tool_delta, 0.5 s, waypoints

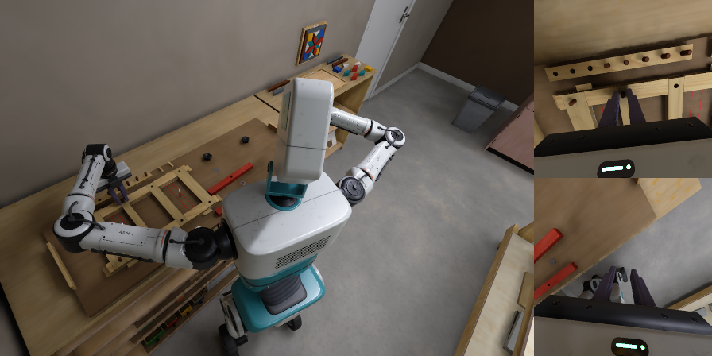R 247 828 832, 0 100 0, 100 0 2, 35. L -480 930 628, 0 100 0, 72 0 70, 19. Base. Camera 984, 8 76 65, 99 -11 0

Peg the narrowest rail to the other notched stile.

L509497459500500500503 B500500500
